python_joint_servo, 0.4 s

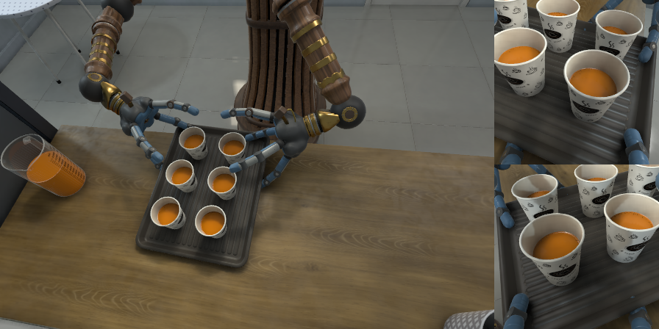R joints 65 62 -84 85 123 -54 72, 797 -245 96, 35 87 -35, 47 -49 -73, 195, tips 0 -110 179, 109 0 179, 1 113 177, -108 -1 180. L joints -36 99 128 87 -47 -98 7, 807 -49 97, 25 -90 -36, -53 -44 73, 195, tips 0 110 179, 110 0 179, 1 -115 176, -107 0 180. Torso joints 302. Camera 1185 64 717, -47 -14 -87, -14 99 -8
right.servo_j([1.126, 1.087, -1.459, 1.490, 2.148, -0.946, 1.256])
right.gripper.move(0.195)
right.move_thumb(0.000, -0.110, 0.179)
right.move_index(0.109, 0.000, 0.179)
right.move_middle(0.001, 0.113, 0.177)
right.move_ring(-0.108, -0.001, 0.180)
left.servo_j([-0.629, 1.724, 2.235, 1.520, -0.820, -1.707, 0.114])
left.gripper.move(0.195)
left.move_thumb(0.000, 0.110, 0.179)
left.move_index(0.110, 0.000, 0.179)
left.move_middle(0.001, -0.115, 0.176)
left.move_ring(-0.107, 0.000, 0.180)
torso.move(0.302)

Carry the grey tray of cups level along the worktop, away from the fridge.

right.servo_j([1.118, 1.105, -1.454, 1.506, 2.140, -0.965, 1.247])
right.gripper.move(0.187)
right.move_middle(-0.001, 0.087, 0.186)
right.move_ring(-0.112, 0.001, 0.178)
left.servo_j([-0.646, 1.730, 2.212, 1.518, -0.840, -1.723, 0.097])
left.gripper.move(0.189)
left.move_middle(-0.002, -0.089, 0.185)
left.move_ring(-0.113, 0.000, 0.178)
